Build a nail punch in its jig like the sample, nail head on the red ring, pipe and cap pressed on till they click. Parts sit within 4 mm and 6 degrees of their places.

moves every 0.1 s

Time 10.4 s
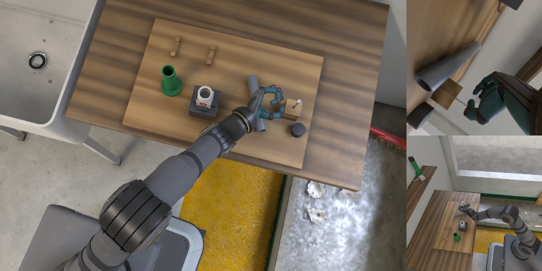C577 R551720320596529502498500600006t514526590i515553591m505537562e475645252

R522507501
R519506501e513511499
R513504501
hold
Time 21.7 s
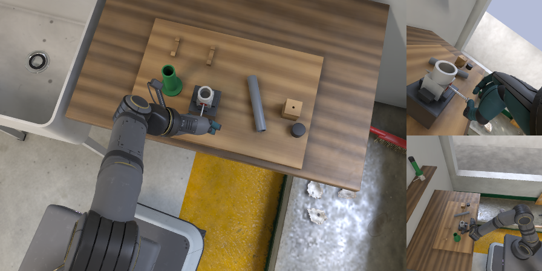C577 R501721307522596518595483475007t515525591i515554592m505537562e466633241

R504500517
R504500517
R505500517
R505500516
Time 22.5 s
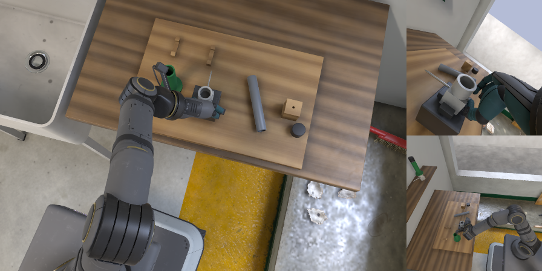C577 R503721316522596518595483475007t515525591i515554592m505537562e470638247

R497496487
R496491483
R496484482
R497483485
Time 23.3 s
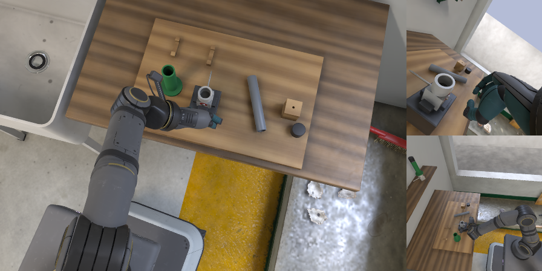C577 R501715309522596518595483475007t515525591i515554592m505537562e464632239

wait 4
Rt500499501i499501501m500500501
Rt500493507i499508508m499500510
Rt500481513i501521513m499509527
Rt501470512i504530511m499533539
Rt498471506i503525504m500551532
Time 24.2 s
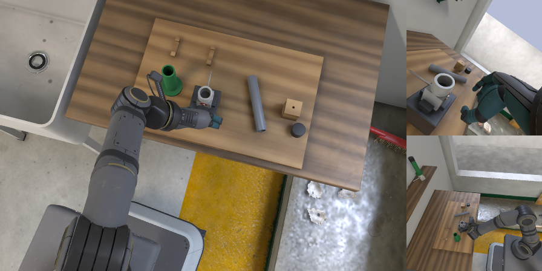C577 R501715309522596518595483475037t515509603i515574605m504544588e464632239

Ri504514499m501540517
Rt498491499i503505499m501525503
Rm501511500
hold
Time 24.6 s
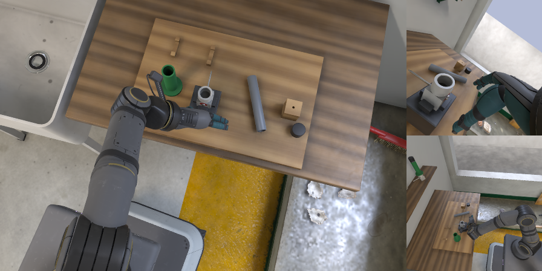C577 R501715309522596518595483475080t513490603i519587605m505586605e464632239

hold
R504499497502498499500t500505501i500493501m500492500
R509499494505495499500t500510501i500487501m500488500
R515498490509491497500t500515501i500487501m500488500
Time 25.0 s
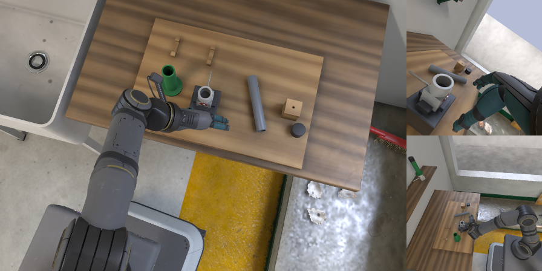C577 R502715308523595520596482476075t513494604i520582606m505583605e463631238

R521499490512488497500t500513500i500489500m500488500
R531502497514486497500t500511500i500490500m500488500
R541506506515485498500t500503500i500499500m500495500e512501489
R548509518515484499500t500506500i500498500m500498500e530510496
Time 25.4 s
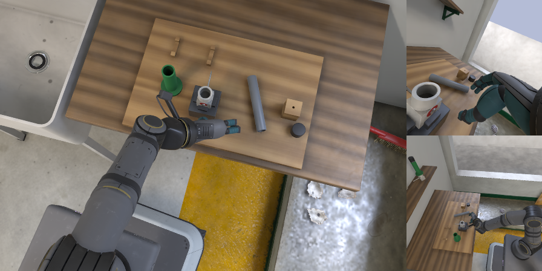C577 R511715307522590538598481488049t513508605i520570606m505569605e460628232

R551509524515484499500t500502500i500499500m500498500
R546505526515484500500t500504500i500497500m500496500
R539500524516485501500t500504500i500497500m500496500
R528495519515485502500t499500500i500499500m500499500
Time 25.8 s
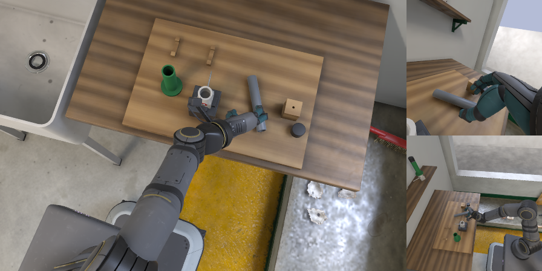C577 R527717315513582556598482503044t513511605i520569606m505567605e473633231

R520493516514486502500t500504500i500498500m500498500
R513499513510490502500t500501500m500499500
R508506511t500502500m500498500
R504508508503498500500t500506499i500496499m500496499
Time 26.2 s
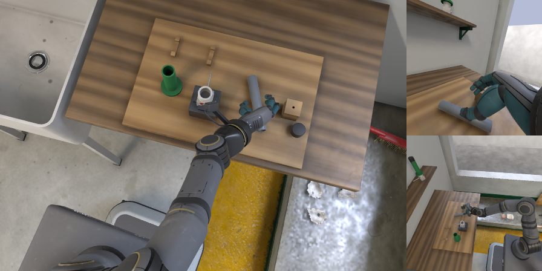C577 R532716320503574567598484514040t513513605i520567606m505565605e481639227

R502505505t499500500i500498500m501500500
Rt500499500m500501500
hold
hold
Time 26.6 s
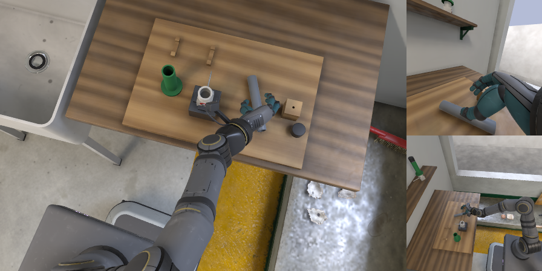C577 R532717321503574568597483514039t513513605i520565606m505565605e483640227

hold
R500500500
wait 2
R501508504
R501517509
R502526513
R503529515t500503500i500496500m500497500e520525512
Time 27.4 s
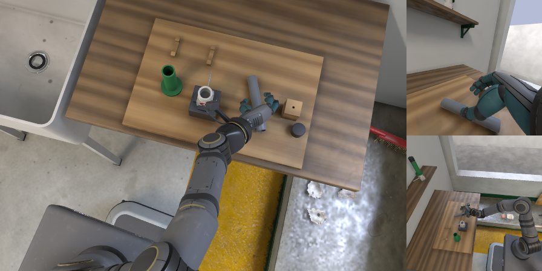C577 R533722324503574568598483514039t513513605i520565606m505565605e487644229

R502527514t500505500i500494500m500495500e518525511
R502523512i500494500
R502518510t500505500i500493500m500495500
R501515508t500504500i500493500m500495500
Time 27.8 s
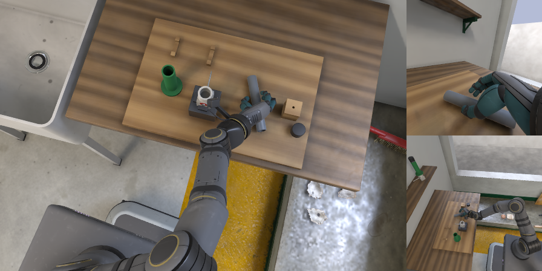C577 R534730328503574568598483514029t513518605i520559606m505560605e492652233

R501510505t500504500i500493500m500495500
Rt500504500i500493500m500495500
Rt500505500i500498499m500495500
Rt499500500i500499499m500495500
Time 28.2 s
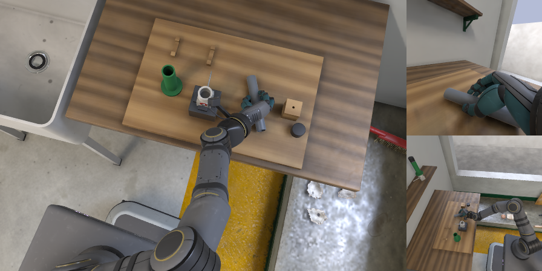C577 R534733329504573568597483514020t513521605i520553606m505555606e493654234

Rt500504499i500495499m500499499
Rt500508497i499493498m500497498
Rt501510497
Ri499494498
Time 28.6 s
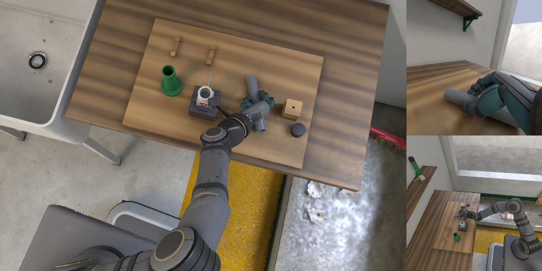C577 R534733329503573568597483514019t513522604i520552606m505555605e493654234

hold
hold
R500491501t500508499
R499482501500499500500
R497473501498496496500
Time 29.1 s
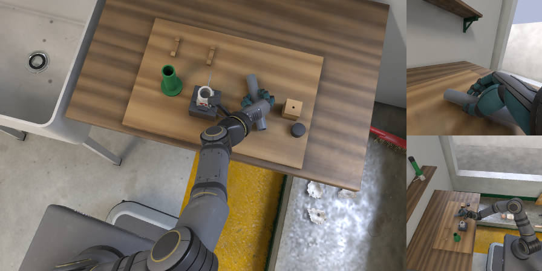C577 R534730329503574568597483514019t512521605i521552605m505555605e492652234

R494471501496492492500
R491471502495488487500t501509498i499495499m500496499
R488472503494486485500
R488473503494485484500
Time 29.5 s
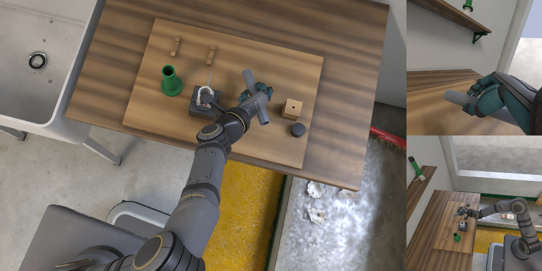C577 R531720330505577564591470529018t513522605i520551605m506555605e487645232

R487474502493485484500
R487475502493484483500
R487477501493484483500
R488479501493484483500
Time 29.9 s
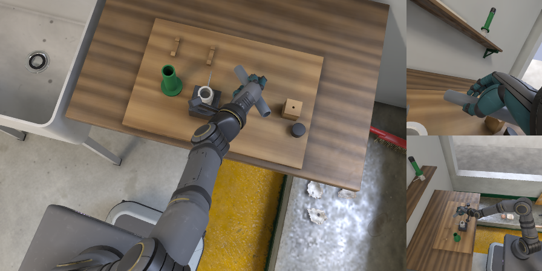C577 R526712330510581558577457547018t513522605i520551606m506555605e482640230

R489481500493485484500
R488482500493485484500
R489483499494485484500t502509498i499496499m499495498
R489485498494484484500
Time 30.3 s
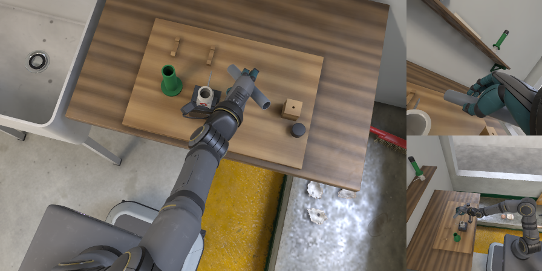C577 R523706330515583554558448563018t513522605i520551606m505555605e479637227

R489487497493484483500e500497486
R489488497493484483500e500497486
R489488498493485483500e500497487
R489488498494485484500e499498487
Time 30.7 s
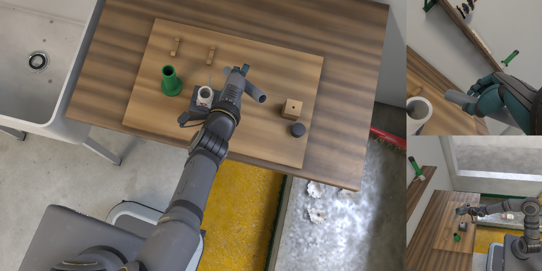C577 R519702329523584550534445576018t514522605i520551606m505554605e478635223

R489487498493485484500
R489488497493484484500
R489487497493484484500
R489488497493484484500
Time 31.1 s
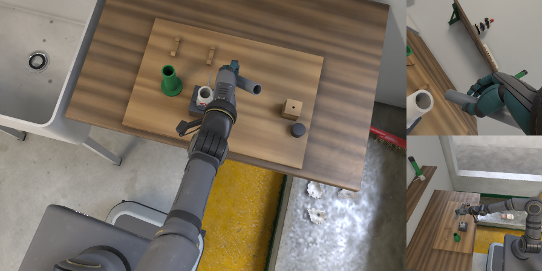C577 R515697328530583548508448585018t514522605i520551606m505554605e478635218

R489488497494485484500
R489489497494485483500
R488491497494484484500
R488493497493484483500
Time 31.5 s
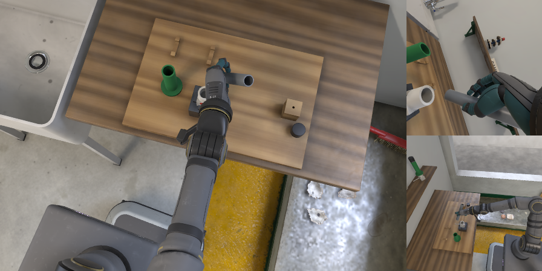C577 R511694327537580548483455588018t514522605i520551606m505554605e480637212

R488494497493484484500
R488496497493485483500
R487498497493485484500
R487500496493485484500t499509498m501496499
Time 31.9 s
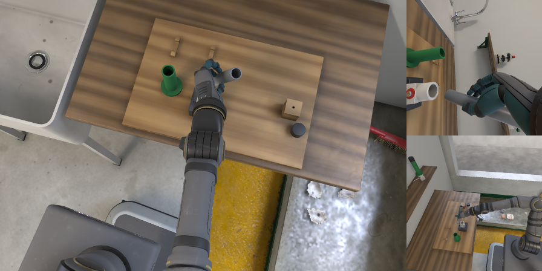C577 R508692325544576548460469586018t514522605i520551606m505554605e485642207

R486502496493484484500
R486503496493484484500
R486504496494484484500
R487503497494485484500
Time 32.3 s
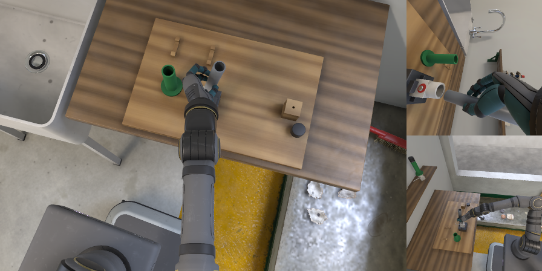C577 R503693324548571551440485578018t513522605i520551606m506555605e490648204

R488503497494487486500
R490503498495490489500
R492502498496492492500
hold
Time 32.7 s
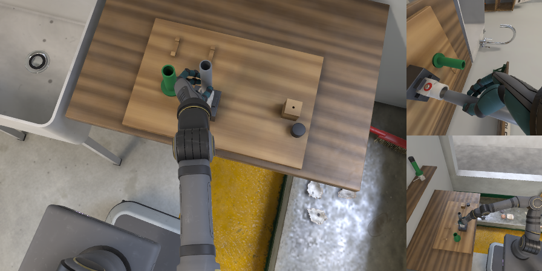C577 R500694323551567553429498571018t513522605i520551606m506555605e492651204

hold
hold
R500500501500500500500t501509498
hold
hold
R501500500
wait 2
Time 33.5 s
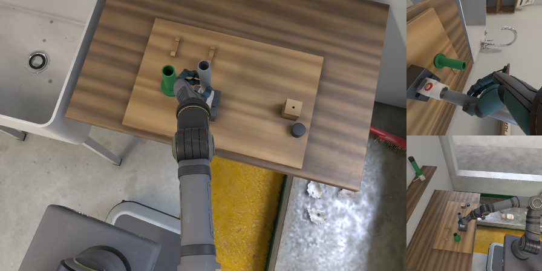C577 R500694323551567553429499570018t513522605i520551606m506555605e493652204

R500500500
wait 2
R500500500500500501500
R500501499499500503500
R500502499498500504500
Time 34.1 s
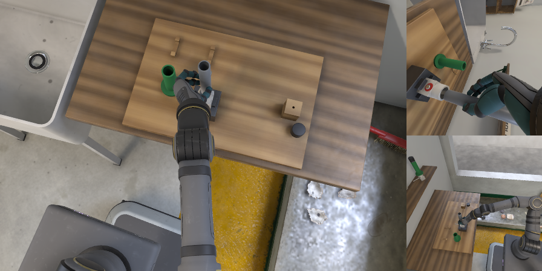C577 R500694323551568553429498570018t513522605i520551606m506555605e493652203

R500504499
R500506500t502509498m499495498
R500507500
R500507501
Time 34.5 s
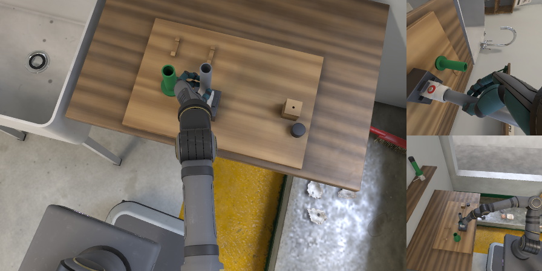C577 R499696322549570552429497570018t514522605i520551606m505554605e494654204

R500507501
R500507501i499497499m500496498
R500507500t500504499i500498499m500498499
R501507500t500499500i500501500m500501500
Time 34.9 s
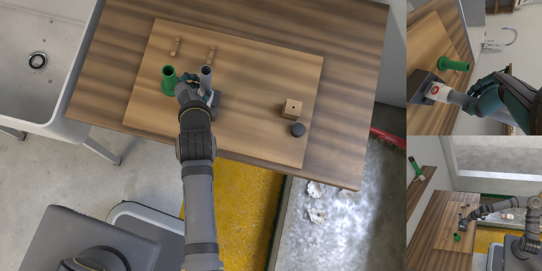C577 R499698323549570552429497570018t514522605i520551606m505554605e494653204

R501507500m500501500
R500506501t500498500i500502500m500502500
Rt500498500i500502500m500502500
Rt500496500i500504500m500504500
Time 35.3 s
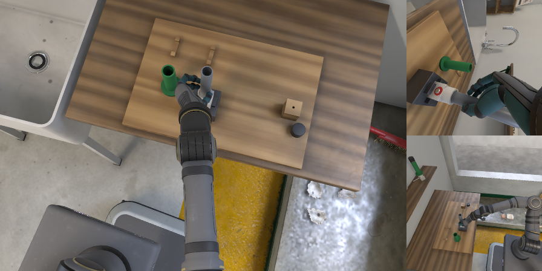C577 R499701323549570552429498570022t514520605i520553606m505556605e494653204

R500500500t500492500i500513500m500509500
Rt499493500
Rt499496500
hold
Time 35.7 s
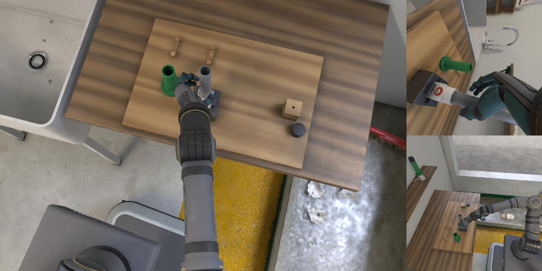C577 R499701323549570552429498570039t513513605i520565606m505565605e494653204

hold
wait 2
R496493495
R490488490500499500500t500498500i500502500m500502500
R480491486501495499500t500496500i500504500m500504500
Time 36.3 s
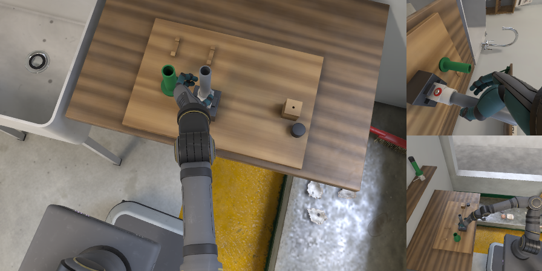C577 R498699321549570552429497570040t513513605i520566606m505566605e493653203

R472501487503489497500
R467510492505484496500
R465513497506481495500
R464513499506479495500
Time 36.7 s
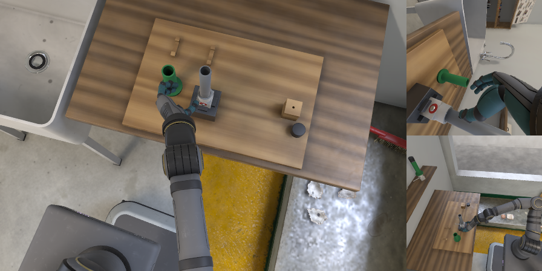C577 R488700318543565563419498558047t513509605i520570606m505569605e495658198

R463511499506479495500
R465508496506480496500
R470506495506482496500
R481508500504487498500
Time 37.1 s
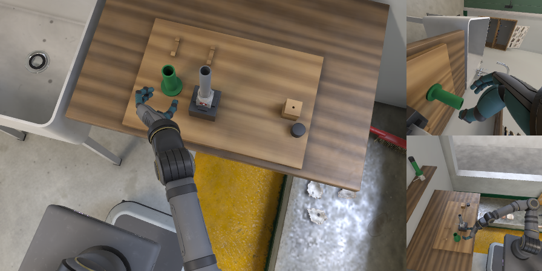C577 R475703318530558576407499537048t513509605i520570606m505569605e500671197

R491510506502492499500
R498508509
R500504506
hold
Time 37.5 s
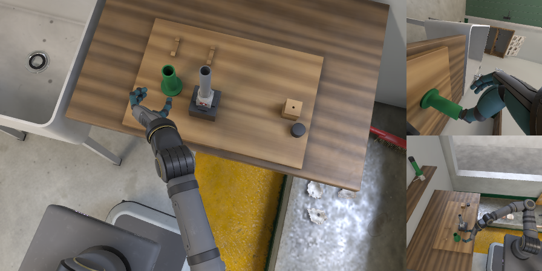C577 R473706320525556579405500530048t513509605i520570606m505569605e502676200

R501500500
hold
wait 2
R503506510
R506513519501500499500
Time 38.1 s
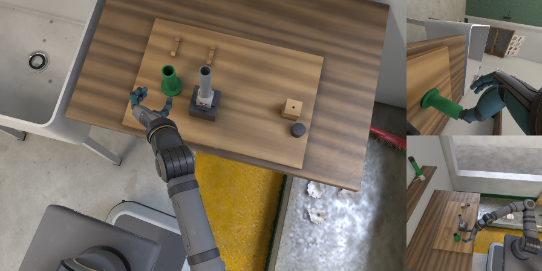C577 R473706320525557579405500531048t513509605i520570606m505569605e502676200

R509521530
R511524535t500503500i500498500m500497500
R511523533t500506500i500496500m500495500
R509519528m500495500
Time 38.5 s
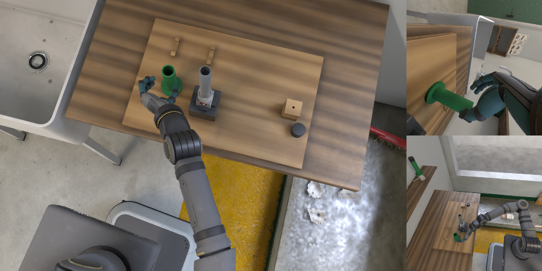C577 R477714331525556579405500530044t513511605i520568606m505567605e505679211

R507515521i500495500m500495500
R505511517t500504500i500494500m500495500
R503508511t500504500i500494500m500495500
Rt500504500i500494500m500495500
